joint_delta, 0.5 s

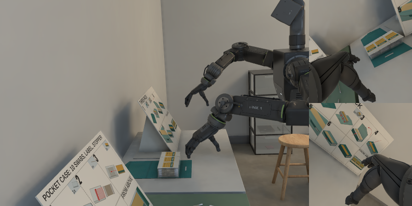R joints 111 56 -118 124 56 -63 79, 501 -198 163, 0 0 -100, 100 0 0, 81, tips 13 -15 101, 17 93 103, 3 94 103, -11 95 99, -24 92 83. L joints -8 75 4 120 59 -63 45, 453 377 112, -4 -16 -99, -98 -19 7, 81, tips 13 16 101, 17 -91 103, 3 -94 103, -11 -95 100, -23 -92 82. Torso joints 701. Base. Camera 400 1532 532, 18 -96 -19, -98 -17 -7

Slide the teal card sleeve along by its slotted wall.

R501500501500502499499500i501501499m500500500r500500500l500500500 L297523724549468454494500t500501500i500497498m500500500r500500500l500500500 T499 B500500500
